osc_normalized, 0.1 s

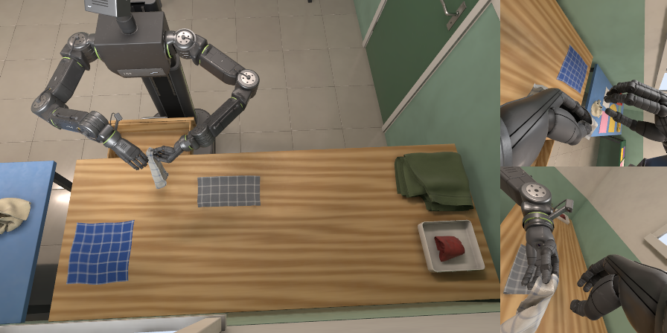R 577 58 1149, 10 15 -98, 57 80 18, 22, tips 12 22 104, 18 57 105, 3 57 105, -11 57 102, -23 59 92. L 534 88 1124, -16 -97 19, -64 25 72, 0, tips 13 -39 102, 18 -46 105, 3 -46 104, -11 -43 103, -23 -44 92. Base. Camera 1063 432 2217, -38 2 -92, 5 100 0

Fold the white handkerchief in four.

[0.004, -0.018, 0.013, 0.006, 0.014, -0.013, 0.32, 0.000, 0.000, 0.000, 0.000, 0.000, 0.000, 0.000, 0.000, 0.000, 0.000, 0.000, 0.000, 0.000, -0.006, 0.000, 0.002, 0.000, 0.011, 0.021, -0.014, -0.014, 1.00, 0.000, 0.000, 0.000, 0.000, 0.000, 0.000, 0.000, 0.000, 0.000, 0.000, 0.000, 0.000, 0.000, 0.000, 0.000, 0.000, 0.000, 0.000]
